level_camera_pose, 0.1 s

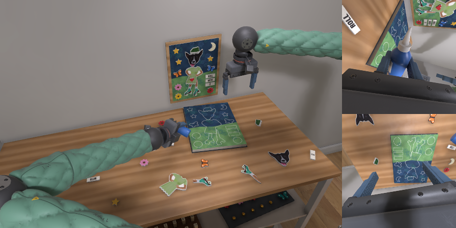R 242 560 839, 0 100 0, -96 0 -29, 110. L -2 715 781, 54 44 72, 40 -88 24, 37. Base. Camera 835, -4 63 78, 100 7 0
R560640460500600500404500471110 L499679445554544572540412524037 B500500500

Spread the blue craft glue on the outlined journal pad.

L509679446560548563519414547032
